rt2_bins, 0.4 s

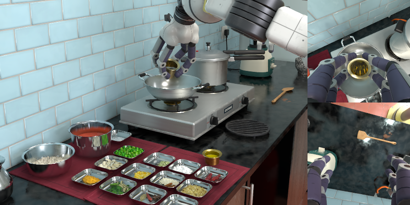R 517 -868 238, 0 0 -100, 0 100 0, 202, tips 29 -117 235, 29 116 235, -29 116 235, -29 -116 235. L 857 -142 248, 33 -31 -89, -67 -74 0, 18, tips 30 24 234, 29 -20 234, -29 -21 234, -29 26 234. Camera 390 1494 655, 29 -90 -31, -95 -31 -1

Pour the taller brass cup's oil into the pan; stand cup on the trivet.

0 128 128 128 128 128 128 0 128 128 128 128 128 128 128 128 128 128 128 128 140 109 124 125 124 130 251 128 128 128 128 128 128 128 128 128 128 128 128
